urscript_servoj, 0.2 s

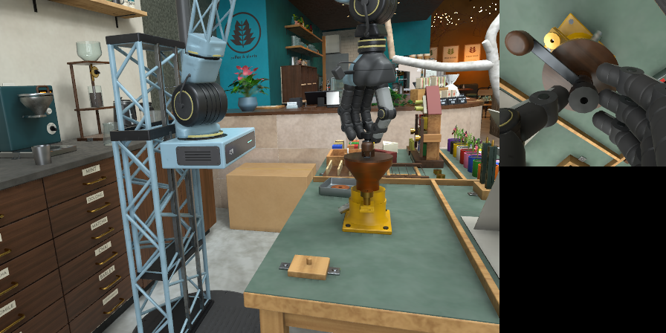R joints 25 16 4 115 0 52 -148, 569 -194 228, -2 4 -100, -60 80 4, 31, tips 0 -27 176, 30 23 178, 0 27 179, -30 23 178. Torso joints 481. Camera 544 -1109 349, -28 94 -21, 96 27 -6
servoj([0.4390, 0.2708, 0.0709, 2.0040, 0.0086, 0.9032, -2.5881])
rq_move(204)
set_thumb([0.000, -0.027, 0.176])
set_index([0.030, 0.023, 0.178])
set_middle([0.000, 0.027, 0.179])
set_ring([-0.030, 0.023, 0.178])
set_torso([0.481])

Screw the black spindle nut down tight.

servoj([0.4298, 0.2681, 0.0573, 2.0078, 0.0173, 0.8997, -2.5104])
rq_move(232)
set_thumb([0.000, -0.013, 0.171])
set_index([0.030, 0.017, 0.176])
set_middle([0.000, 0.017, 0.176])
set_ring([-0.030, 0.018, 0.176])
